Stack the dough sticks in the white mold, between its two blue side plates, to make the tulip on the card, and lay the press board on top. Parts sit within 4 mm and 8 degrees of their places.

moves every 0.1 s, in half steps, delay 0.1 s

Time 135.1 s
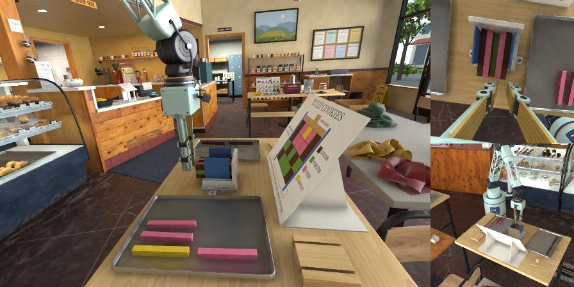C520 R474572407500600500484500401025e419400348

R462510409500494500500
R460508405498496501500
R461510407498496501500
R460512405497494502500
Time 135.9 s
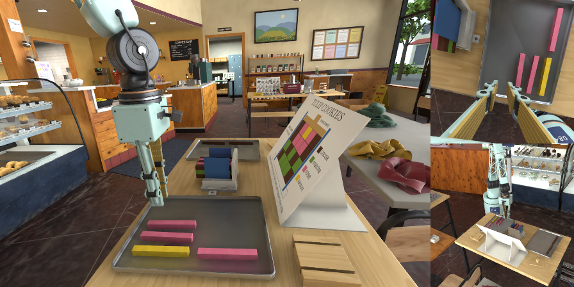C520 R458577369501600502492502400025e413389328

R484514461
R492508479
hold
hold
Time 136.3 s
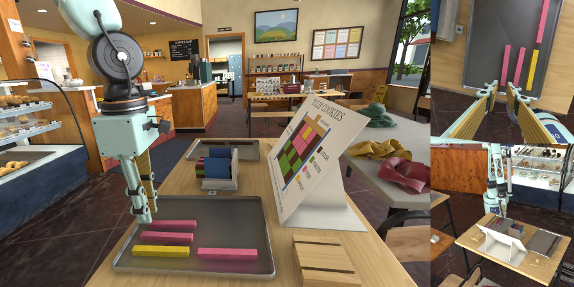C520 R453580357500600501493502400025e413389325

hold
R498516501
R498528501
R500532500
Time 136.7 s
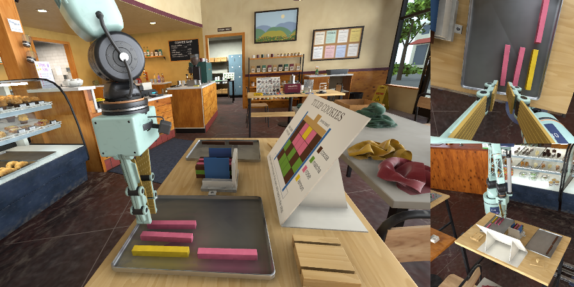C520 R453580357500600500493500400025e414389326

R499522498
R500512500
R500506500
R500502500
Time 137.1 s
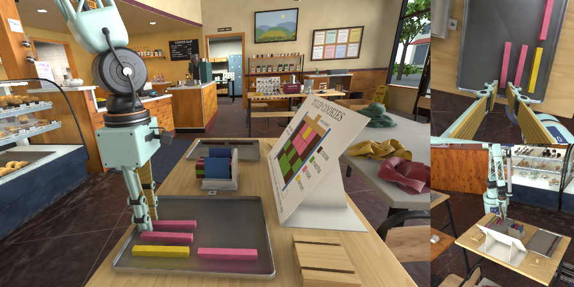C520 R453586357500600500493500400025e418392330

hold
hold
R500500500500498500485
hold
R500500500500500500500
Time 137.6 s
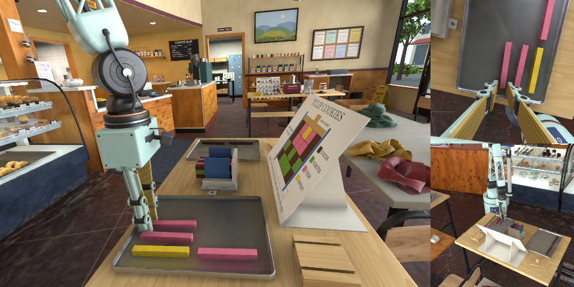C520 R453587357500600500494500400025e418392330

hold
hold
hold
R500494500
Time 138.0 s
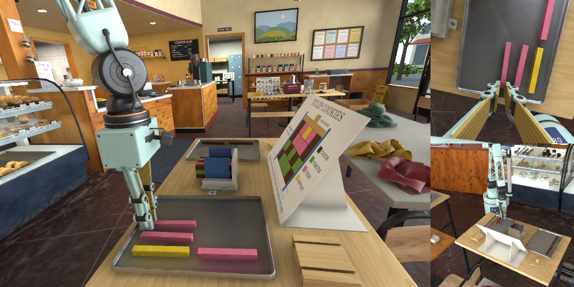C520 R453587357500600500493500400012e418392330

R500480500
R500468500
R500462500
R500468500
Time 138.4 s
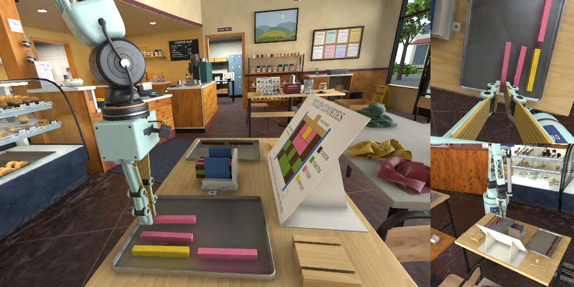C520 R453582357500600500493500400012e415390327

R500484500
hold
hold
hold
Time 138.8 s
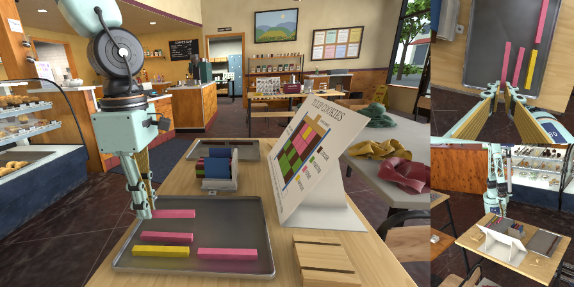C520 R453579357500600500493500400012e412388325

R512486528500502500500
R527470556500504500500
R535460575500504500500
R539458581500504500500
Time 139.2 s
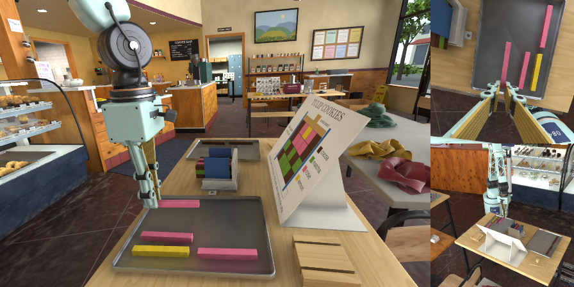C520 R456574365500600500492500400012e411388326

R540456586500504500500
R541456588502506499500
R540456586
R541456588503504501500
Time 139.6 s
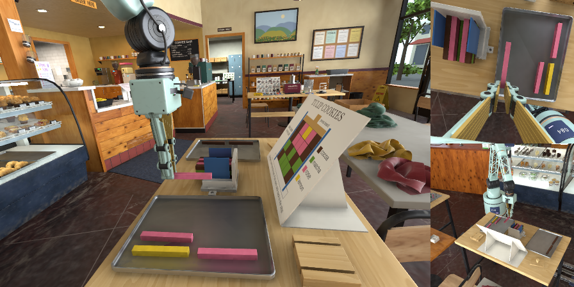C520 R464566381500600499488499401012e410389331

R539462589503506501500
R538470591
R533482594503502498500
R528500590
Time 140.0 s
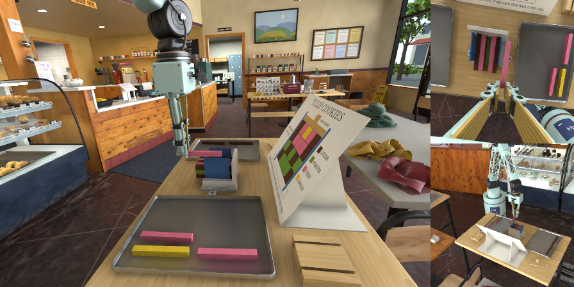C520 R473557402499600499485499401012e412393339

R518526569
R511548538
R505552516
R500544504
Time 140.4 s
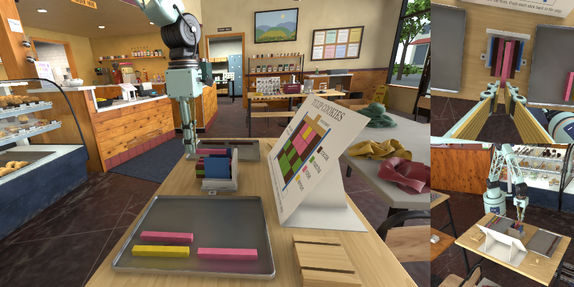C520 R476563415499600498484498401012e417400349

R500528500
R499514498
R499510498
R500514500
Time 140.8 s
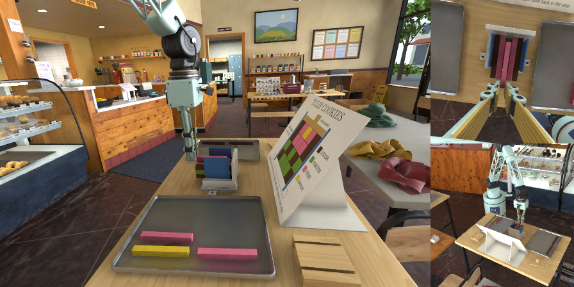C520 R476569415500600500484500401012e419402352

R500518500
R500518500
R500514500
R500508500
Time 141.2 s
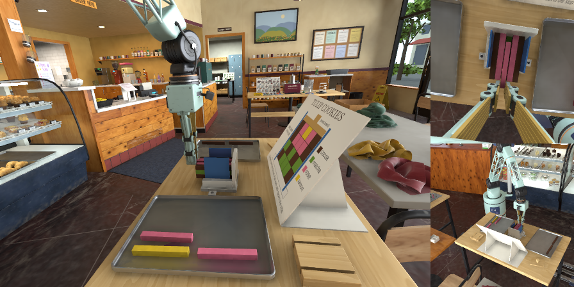C520 R476572415500600500484500401012e421403353

hold
hold
R500500500500500500509
hold
hold
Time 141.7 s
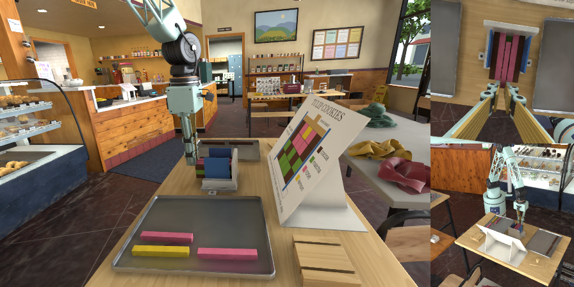C520 R476573415500600500484500401012e421404353

hold
R497500502
R479500503
R463500508
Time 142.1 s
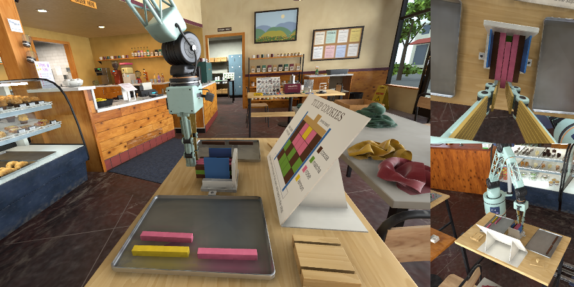C520 R476573415500600500484500401021e421404354

R471498517
R495500524
R523500514
R535500500
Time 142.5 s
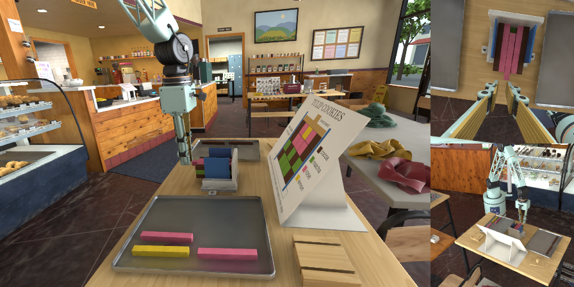C520 R471572418501600500484500401021e418403355

R533500492
R520500495
R511500498
hold
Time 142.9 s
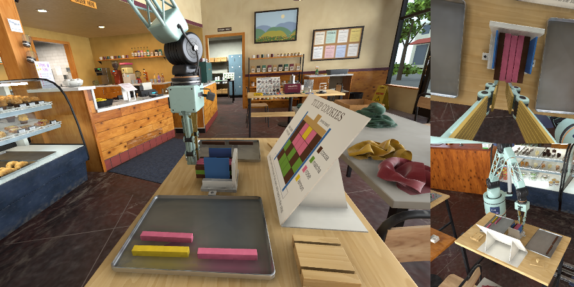C520 R477573418500600500485500401021e422405355

hold
hold
R494498501
R490496506500500500504
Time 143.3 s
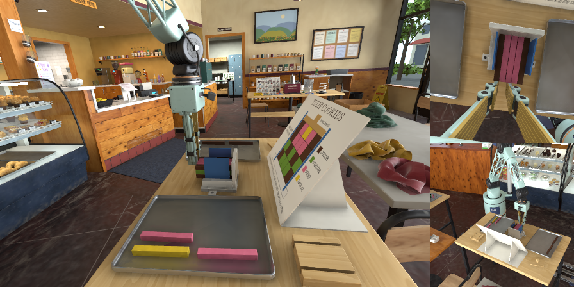C520 R477573418500600500484500401021e422405355

R492498533
R499504566500502500500
R505508590
R504508600
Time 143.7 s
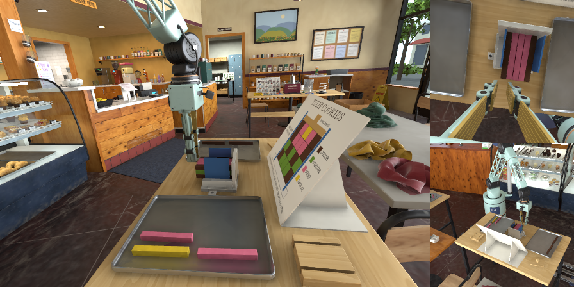C520 R476572425500600500484500401025e421407359

R505508602
R504508605502502499500
R504508605
R504508605504502500500
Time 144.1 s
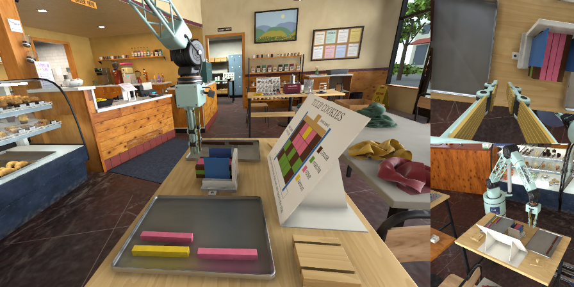C520 R477574447500600498483498402025e422417373

R506508604
R506508604
R504508605503502498500
R504508605
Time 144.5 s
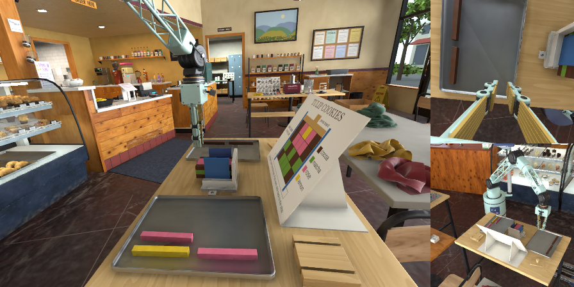C520 R477575467499600498482498402025e424429386

R506508604505502497500
R508510603
R503514596
R504518584
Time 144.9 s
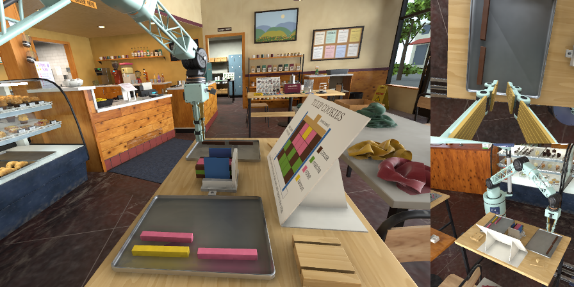C520 R478576489500600498480498402025e424445400

R504516565
R504516546
R504510523504502500500
hold
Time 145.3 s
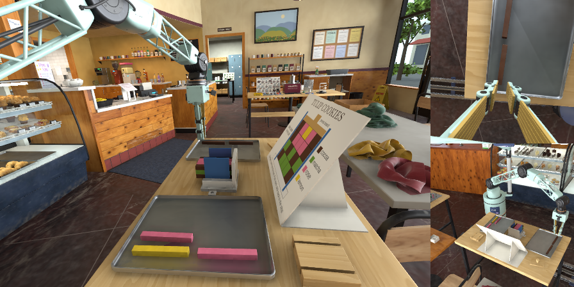C520 R478579505500600498480498402025e425459409

hold
hold
R500514500
R500528500
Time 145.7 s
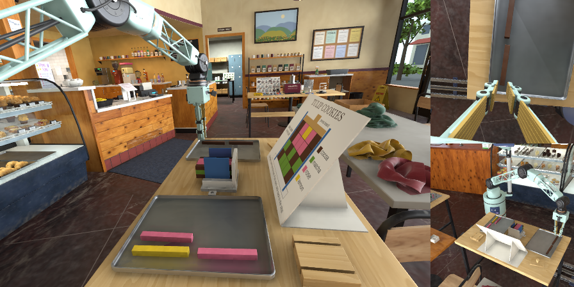C520 R479580507500600500479500402025e425459409

R500532500
R500524500
R500514500
hold
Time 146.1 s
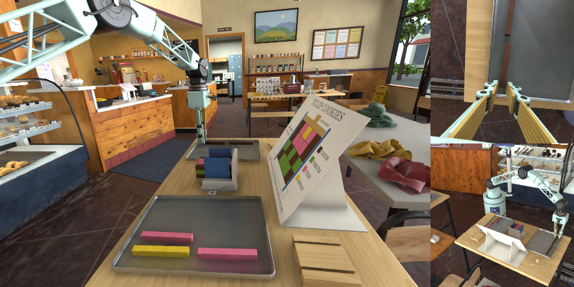C520 R478586507500600500479500402025e426461410

R500502500
R500500500500500500485
hold
hold
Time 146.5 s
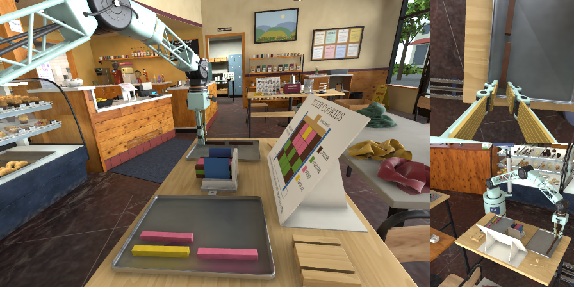C520 R478587507500600500479500402025e426461410

hold
R500496500
R500486500
R500472500
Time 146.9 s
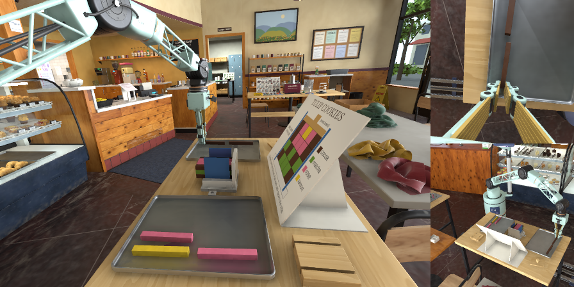C520 R478587507500600500479500402012e426461410

R500464500
R500462500
R500476500
hold
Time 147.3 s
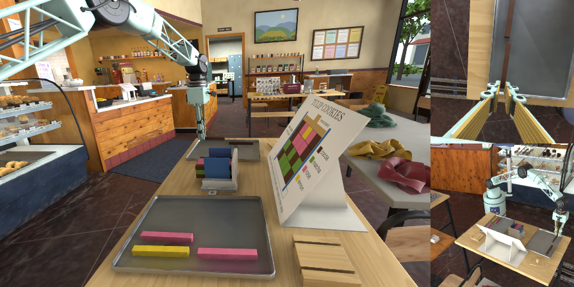C520 R478580507500600500479500402012e425458408

hold
hold
hold
R500490469
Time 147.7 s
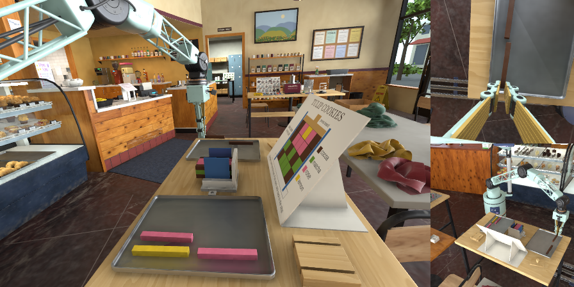C520 R478579507500600500479500402012e425458408

R500482437500498500500
R500470414
R499470408500498500500
R497470402
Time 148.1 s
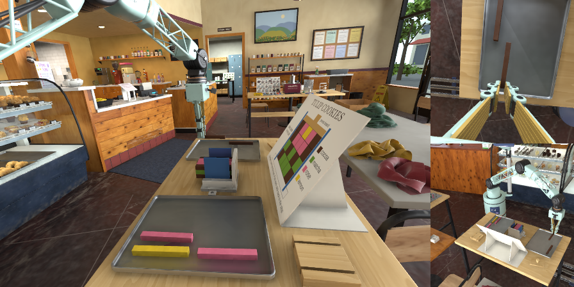C520 R479576496500600501480501402012e424446401

R499468401498498501500
R499470401497498502500
R497470402
R498470403
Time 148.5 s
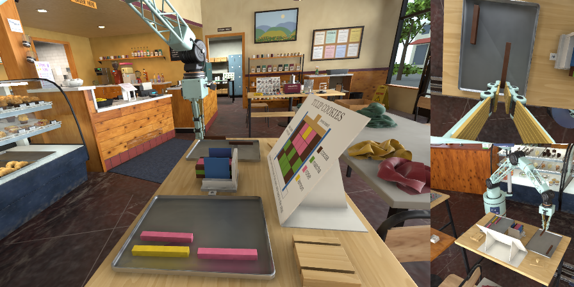C520 R479570477501600502482502402012e423428386

R498470403494498501500
R499470401
R500470402497498502500
R500470402497498502500
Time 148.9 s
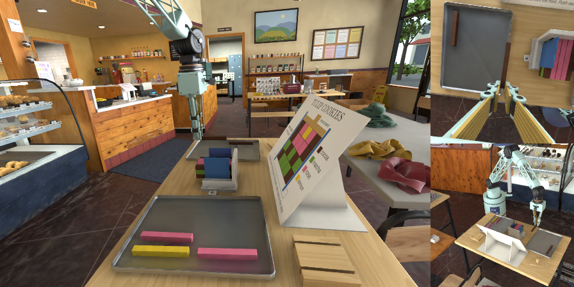C520 R478563453501600502483502402012e420414371

R499472401
R497478402494498501500
R497488404
R497506420
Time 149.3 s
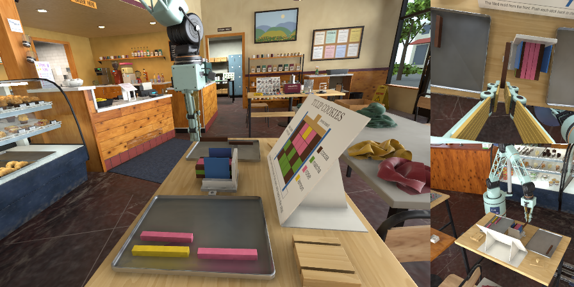C520 R478557432501600502484502401012e417403356

R498524443
R502536476
R503538501
R508534514
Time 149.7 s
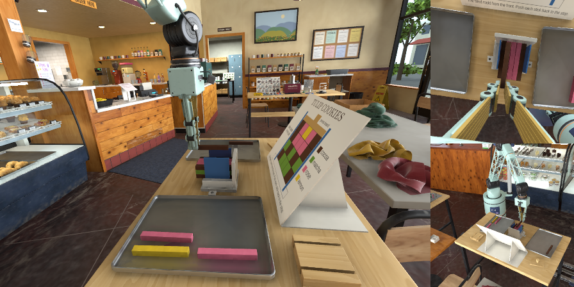C520 R478561419500600501484501401012e418401351

R513528511
R516522507
R516516504
R513510502
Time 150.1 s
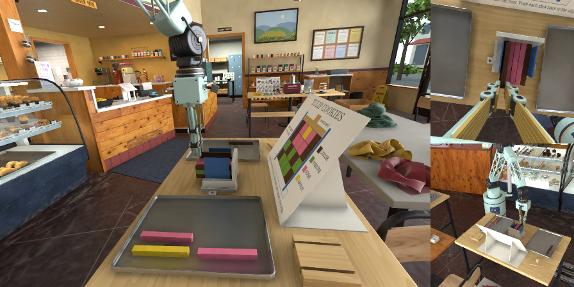C520 R480568421500600499484499401012e422405356

R507506500
R503502501
R501500502502500499500
hold
